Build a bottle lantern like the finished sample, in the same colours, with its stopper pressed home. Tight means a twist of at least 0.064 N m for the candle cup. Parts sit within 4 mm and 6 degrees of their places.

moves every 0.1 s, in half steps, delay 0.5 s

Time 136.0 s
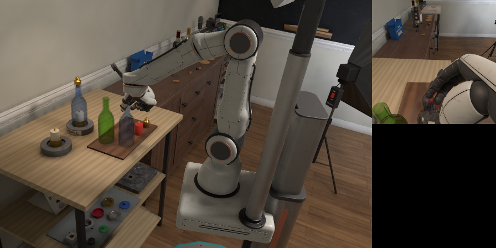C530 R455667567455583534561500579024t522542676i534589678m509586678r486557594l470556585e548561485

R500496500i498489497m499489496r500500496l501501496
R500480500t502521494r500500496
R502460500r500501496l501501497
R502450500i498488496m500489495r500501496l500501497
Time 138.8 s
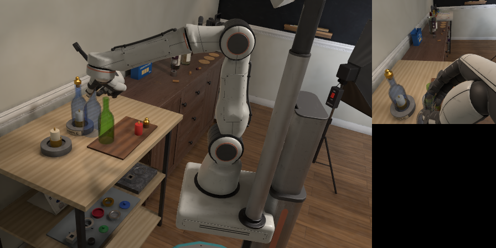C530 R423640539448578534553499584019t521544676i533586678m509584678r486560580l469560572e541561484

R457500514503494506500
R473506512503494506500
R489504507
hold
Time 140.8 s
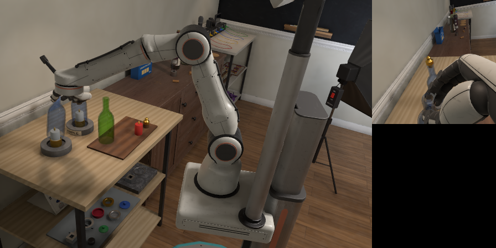C530 R390652543437570534546498589019t522544676i534586678m509584678r486561579l469560572e513569486

hold
hold
R504494500
hold
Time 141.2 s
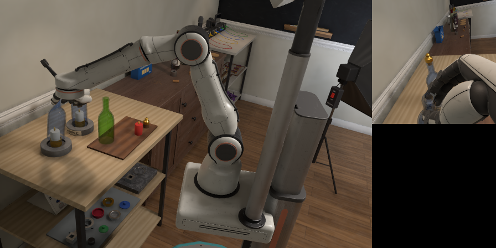C530 R390655543437570534546498589019t522544676i534586678m509584678r486561579l469560572e512569486

hold
hold
R502510500
R502520500t503522493
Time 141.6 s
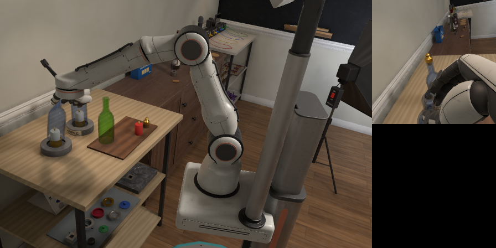C530 R390655543437570534546498589019t522544676i534586678m509584678r486561579l469560572e512569486

R498524504
R495520506
R495518506
R498514502
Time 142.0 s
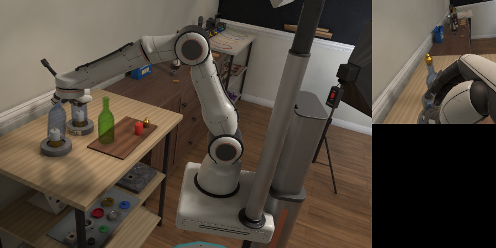C530 R390654543437570534546498589019t522544676i534586678m509584678r486561579l469560572e512569486

R504506498
R510502495
R515500493
R515500493
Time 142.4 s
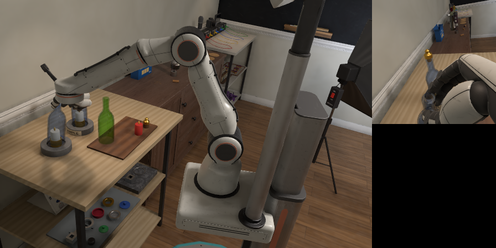C530 R390659543437570534546498589019t522544676i534586678m509584678r486561579l469560572e509571487

R508498497498500498500
R500498502497500494500
R491498507495502491500
R485498511493500489500
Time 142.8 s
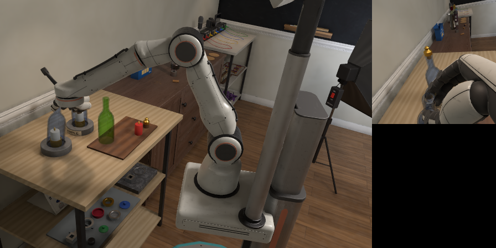C530 R389662544437570534546498589019t522545676i534586678m509584678r486561579l469560572e508571487

R481498512493500487500
R479500514495500488500
R472502518495500490500
R472504518495500493500
